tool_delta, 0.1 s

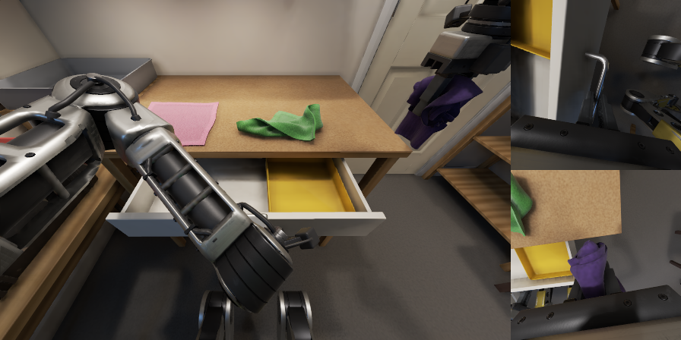R 352 167 326, 1 100 0, 100 -1 9, 23. L -5 381 135, -2 91 42, 1 42 -91, 10. Base. Head 0 47. Camera 417, 0 73 68, 100 0 0

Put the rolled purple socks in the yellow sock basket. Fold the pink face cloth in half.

R500500500500500500497 L502524496491502500490 B500500500
